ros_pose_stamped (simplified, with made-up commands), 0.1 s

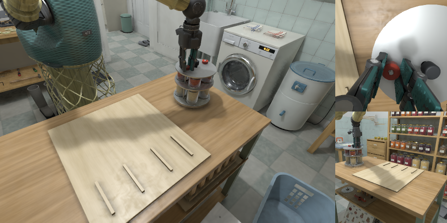R 833 37 205, 0 0 -100, 62 79 0, 26. Base. Camera 1171 -624 565, -41 64 -65, 82 57 3
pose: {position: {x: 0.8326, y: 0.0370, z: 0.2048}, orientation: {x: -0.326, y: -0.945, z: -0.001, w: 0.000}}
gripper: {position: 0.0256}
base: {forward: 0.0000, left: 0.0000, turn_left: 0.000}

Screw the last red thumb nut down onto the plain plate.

pose: {position: {x: 0.8329, y: 0.0373, z: 0.2025}, orientation: {x: -0.529, y: -0.849, z: -0.001, w: 0.000}}
gripper: {position: 0.0202}
base: {forward: 0.0001, left: 0.0001, turn_left: 0.000}
